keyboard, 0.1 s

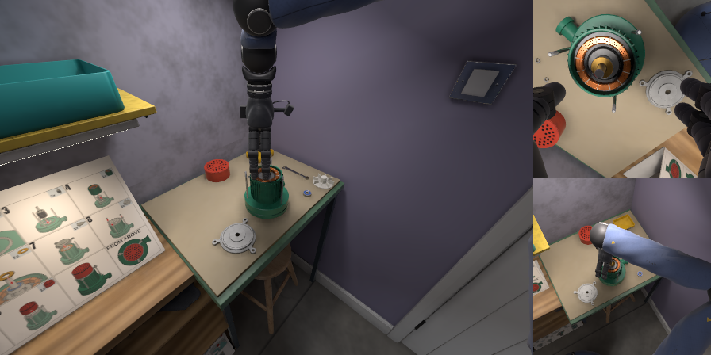R -18 313 519, 0 100 -1, 0 -1 -100, 124, tips 0 -74 177, 15 73 178, -15 73 178. Base. Head -8 36. Camera 534, 0 59 80, 100 0 0

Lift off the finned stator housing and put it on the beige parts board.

> d4 f9 w6 q3
